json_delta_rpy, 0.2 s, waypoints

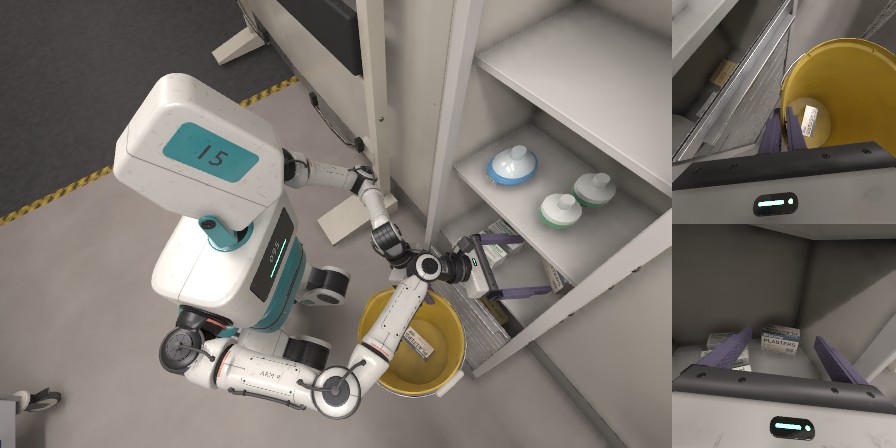R 702 141 774, 89 37 -28, 39 -92 0, 117. L 502 85 568, 51 -22 -83, -19 -97 15, 9. Camera 479 -263 1549, -27 46 -85, 95 27 -16

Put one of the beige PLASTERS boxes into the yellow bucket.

{"right": {"position": {"x": 4.8, "y": 1.8, "z": -3.0}, "rotation": {"roll": -0.1, "pitch": 0.0, "yaw": 0.1}}, "left": {"position": {"x": -0.4, "y": -0.5, "z": 1.6}, "rotation": {"roll": -1.1, "pitch": -0.1, "yaw": 0.0}, "grip": 0.00}}
